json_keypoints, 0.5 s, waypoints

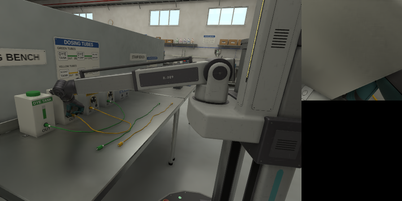R 803 -133 43, 17 -1 -99, -31 -95 -4, 13, tips 17 25 104, 17 70 105, 6 36 85, -8 31 77, -18 32 69. Base. Camera 253 773 443, 9 -96 -27, -99 -11 6
{"arm": {"points": [782.6, -132.0, 161.1, 807.9, -117.8, 43.6, 797.8, -148.6, 42.2], "thumb": [17.1, 25.5, 104.0], "index": [17.3, 70.2, 105.4], "middle": [6.1, 35.8, 85.0], "ring": [-8.3, 30.7, 77.4], "little": [-18.2, 32.3, 69.4]}, "base": [0.0, 0.0, 0.000]}

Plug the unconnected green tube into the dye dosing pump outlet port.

{"arm": {"points": [682.4, -92.3, 221.0, 703.6, -68.0, 104.3, 707.9, -99.9, 102.8], "thumb": [17.1, 25.6, 104.0], "index": [17.1, 70.3, 105.3], "middle": [6.2, 36.0, 86.6], "ring": [-8.3, 30.6, 77.3], "little": [-18.0, 32.0, 70.8]}}
